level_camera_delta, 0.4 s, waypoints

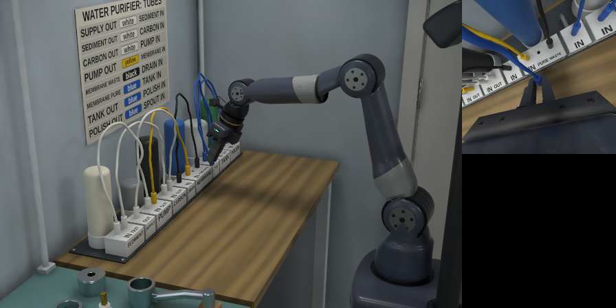R -57 617 1689, -41 90 13, 50 10 86, 14. Base. Camera 1526, 0 34 94, 100 0 0

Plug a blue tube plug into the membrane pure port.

R454512536531487538487 B500500500
